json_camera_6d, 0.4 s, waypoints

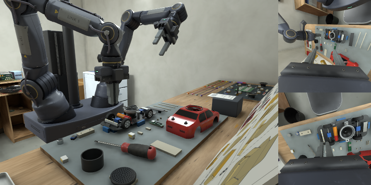R -92 27 635, 0 97 23, 76 -15 63, 8. L 85 -193 768, -46 82 -35, 48 56 68, 56. Base. Camera 298, -1 -97 -23
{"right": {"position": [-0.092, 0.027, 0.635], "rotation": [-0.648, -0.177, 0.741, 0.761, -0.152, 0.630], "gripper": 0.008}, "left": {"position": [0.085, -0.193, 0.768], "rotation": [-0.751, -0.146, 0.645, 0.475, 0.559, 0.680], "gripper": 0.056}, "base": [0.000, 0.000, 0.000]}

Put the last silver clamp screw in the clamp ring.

{"right": {"position": [-0.010, 0.021, 0.680], "rotation": [-0.677, -0.174, 0.715, 0.736, -0.162, 0.658], "gripper": 0.000}, "left": {"position": [0.085, -0.194, 0.769], "rotation": [-0.750, -0.145, 0.645, 0.475, 0.560, 0.679], "gripper": 0.056}, "base": [0.000, 0.000, 0.000]}
